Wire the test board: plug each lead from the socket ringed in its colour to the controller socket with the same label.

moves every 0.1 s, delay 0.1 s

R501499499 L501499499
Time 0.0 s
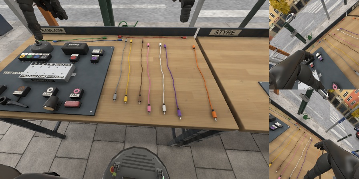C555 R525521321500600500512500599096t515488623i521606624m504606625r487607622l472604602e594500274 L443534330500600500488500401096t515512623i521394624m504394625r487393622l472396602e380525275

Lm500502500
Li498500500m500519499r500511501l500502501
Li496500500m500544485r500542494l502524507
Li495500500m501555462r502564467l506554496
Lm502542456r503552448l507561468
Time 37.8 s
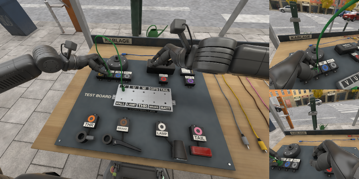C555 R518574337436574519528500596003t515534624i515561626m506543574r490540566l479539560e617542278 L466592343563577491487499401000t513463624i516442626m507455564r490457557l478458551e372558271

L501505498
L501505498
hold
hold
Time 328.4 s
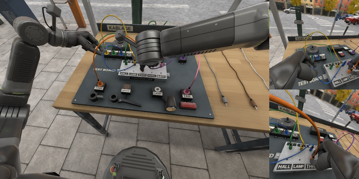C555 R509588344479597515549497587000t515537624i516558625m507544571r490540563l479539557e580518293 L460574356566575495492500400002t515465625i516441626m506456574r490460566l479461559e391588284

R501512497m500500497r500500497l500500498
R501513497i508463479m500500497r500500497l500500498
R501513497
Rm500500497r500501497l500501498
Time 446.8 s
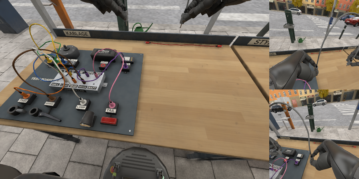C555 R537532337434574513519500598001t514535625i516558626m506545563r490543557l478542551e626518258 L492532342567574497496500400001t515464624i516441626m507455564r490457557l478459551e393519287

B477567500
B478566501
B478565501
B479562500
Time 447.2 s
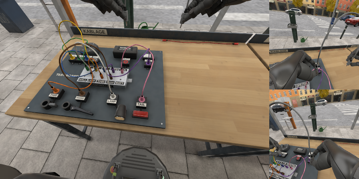C555 R537532337434574513519500598001t514535625i516558626m506545563r490543557l478542551e627518258 L492532343567574497496500400001t515464624i516441626m507455564r490457557l478459551e394519287

B480560499
B481556500
B483549500
B485544500
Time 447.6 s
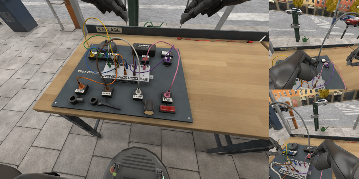C555 R537532337434574513519500598001t514535625i516558626m506545563r490543557l478542551e626518258 L492532343567574497496500400001t515464624i516441626m507455564r490457557l478459551e394519287

B488537500
B490531500
B492524500
B494516500
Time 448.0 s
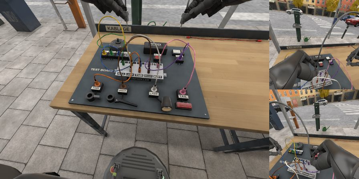C555 R537532337434574513519500598001t514535625i516558626m506545563r490543557l478542551e625519258 L492532343567574497496500400001t515464624i516441626m507455564r490457557l478459551e392519286

B497508500
hold
hold
hold
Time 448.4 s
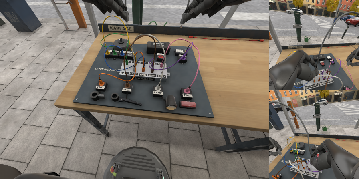C555 R537532337434574513519500598001t514535625i516558626m506545563r490543557l478542551e623519258 L492532343567574497496500400001t515464624i516441626m507455564r490457557l478459551e390519286

hold
hold
hold
hold
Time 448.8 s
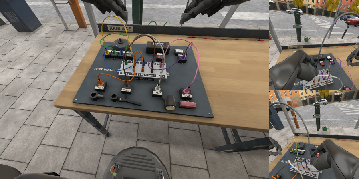C555 R537532337434574513519500598001t514535625i516558626m506545563r490543557l478542551e623518257 L492532342567574497496500400001t515464624i516441626m507455564r490457557l478459551e390519286

hold
hold
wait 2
R490500510 L491505509500501500500
R480501522500499500500 L482512521500502500500
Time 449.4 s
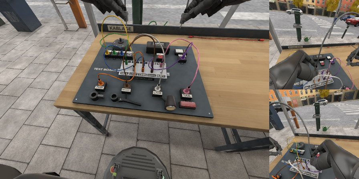C555 R537532337434574513519500598001t514535625i516558626m506545563r490543557l478542551e623518258 L492532343567574497495500400001t515464624i516441626m507455564r490457557l478459551e390519286

R469504535500499499500t501510497i501491497m500500501r500499500l501499501 L472519533500502500500t501492498i501509498r500501500
R464504541501499499500m500500502r500499501 L467522539500503500500m500500501r500501501l500500501
R460504545e460491539 L464524542500503500500
R460503545501499500500t502511497i502490497e455493539 L463524543501503500500i501508497
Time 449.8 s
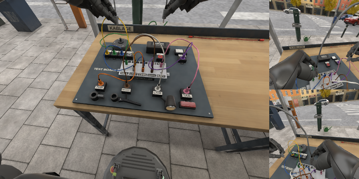C555 R524534352435575511517500599001t514536624i516558626m506545564r490542557l478541552e613516270 L480541357567574494491499400001t514464624i516441627m507455564r490458557l478459552e387527287

R459503546501499499500t502512496i502488496m500500499r500501499l500501500 L463524543501503500500t501491497i501509497
R460504546501499500500t502514496i502487496l500501499 L464525543501504500500t501489496i501510496r500500499
R462507544502499500500t502515495i502486495 L464526545500504500500t502488496i502512496m500500499l501500499
R467510539502499500500t502516495i503485495m500500499 L464525545500503500500t502487496i502513496r500499498e515514518
